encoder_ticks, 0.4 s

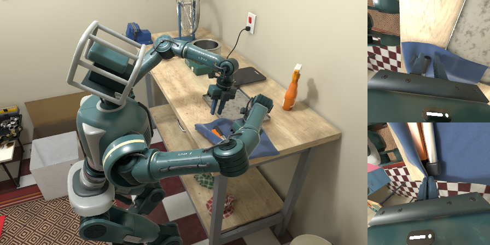R joints 114 35 -110 84 -52 104 -43, 435 -191 926, -41 0 -91, 91 -1 -41, 3. L joints 124 9 -116 73 -42 90 -37, 458 26 958, -21 -1 -98, 98 0 -21, 24. Torso joints 245. Base. Camera 0 -842 1647, 26 75 -61, 94 -34 -1
3349,2443,800,3001,1452,3232,1562,3,3454,2151,728,2877,1566,3077,1629,24,245,0,0,2048

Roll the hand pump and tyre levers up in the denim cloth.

3349,2443,800,3001,1453,3232,1562,4,3454,2151,728,2877,1566,3077,1629,24,245,0,0,2048
